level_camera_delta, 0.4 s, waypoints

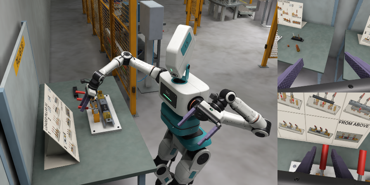R -387 976 1519, -48 87 -14, -29 0 96, 47. L 253 781 993, -71 60 -37, -57 -19 80, 128. Base. Camera 1130, 0 49 87, 100 -1 0

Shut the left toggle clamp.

R499499501500500500457 L500500500 B500500500
